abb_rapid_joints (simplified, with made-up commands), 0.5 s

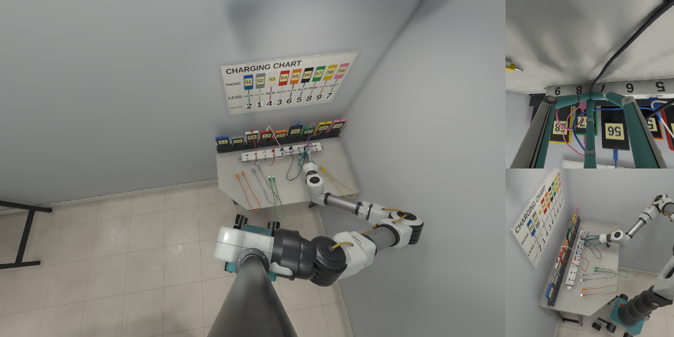R joints 58 62 -110 117 -23 -52 47, 588 -207 38, 84 12 -53, 14 90 42, 1, tips 0 -6 200, 7 4 200, -6 5 201. Torso joints 429. Base. Camera 37 1 1078, 35 8 -93, 20 -98 -1
MoveAbsJ [58.2,62.0,-109.5,117.3,-23.1,-52.0,47.2], v10, fine, tool0;
g_MoveTo 1.0;
Set_thumb [0.0,-5.5,200.3];
Set_index [6.7,4.1,200.0];
Set_middle [-5.8,4.6,200.6];
Set_torso [428.9];
Set_base [0.0,0.0,0.0];

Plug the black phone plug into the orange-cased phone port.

MoveAbsJ [74.1,63.7,-113.1,127.7,14.2,-55.7,26.9], v150, fine, tool0;
g_MoveTo 0.0;
Set_thumb [0.0,2.5,197.3];
Set_index [-1.3,-0.9,197.0];
Set_middle [4.2,-2.2,196.7];
Set_base [0.1,0.1,0.0];
